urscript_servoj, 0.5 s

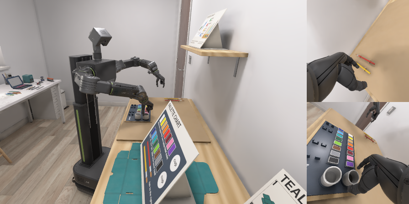R joints 97 45 -109 99 116 -44 -40, 507 -108 66, 0 -1 -100, 17 99 -1, 35, tips 12 7 105, 13 71 105, 5 36 61, -8 33 54, -18 34 47. L joints 122 86 -120 125 68 -62 44, 462 340 139, 0 0 -100, -100 2 0, 27, tips 12 -12 105, 13 -67 106, 6 -36 62, -8 -34 55, -18 -33 50. Torso joints 693. Base. Camera 921 -1113 563, -32 88 -36, 94 35 3
servoj([1.6850, 0.7897, -1.9098, 1.7214, 2.0169, -0.7696, -0.7033]) # right
rq_move(146) # right
set_thumb([0.012, 0.007, 0.105]) # right
set_index([0.013, 0.071, 0.105]) # right
set_middle([0.005, 0.036, 0.061]) # right
set_ring([-0.008, 0.033, 0.054]) # right
set_little([-0.018, 0.034, 0.047]) # right
servoj([2.1259, 1.4974, -2.0965, 2.1871, 1.1867, -1.0743, 0.7729]) # left
rq_move(169) # left
set_thumb([0.012, -0.012, 0.105]) # left
set_index([0.013, -0.067, 0.106]) # left
set_middle([0.006, -0.036, 0.062]) # left
set_ring([-0.008, -0.034, 0.055]) # left
set_little([-0.018, -0.033, 0.050]) # left
set_torso([0.693])
set_base([0.000, 0.000, 0.0000])

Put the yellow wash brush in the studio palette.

servoj([1.7141, 0.7931, -1.9062, 1.7263, 2.0349, -0.7920, -0.6959]) # right
rq_move(145) # right
set_thumb([0.013, 0.007, 0.105]) # right
set_middle([0.005, 0.036, 0.062]) # right
set_little([-0.017, 0.033, 0.050]) # right
servoj([2.1261, 1.4971, -2.0960, 2.1819, 1.1942, -1.0692, 0.7587]) # left
rq_move(172) # left
set_thumb([0.013, -0.013, 0.105]) # left
set_index([0.013, -0.065, 0.106]) # left
set_middle([0.006, -0.037, 0.062]) # left
set_little([-0.017, -0.033, 0.050]) # left
set_base([0.000, 0.000, 0.0003])
